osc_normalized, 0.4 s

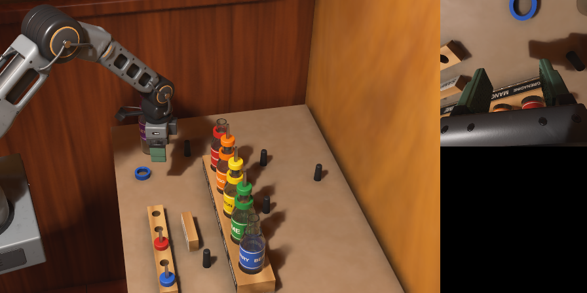R 522 171 119, 0 0 -100, 41 91 0, 64. Base. Camera 185 -1098 1178, 29 72 -63, 93 -37 0

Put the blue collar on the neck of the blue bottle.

[-0.229, 0.254, -0.339, -0.006, -0.003, 0.081, -0.36, 0.000, 0.000, 0.000]
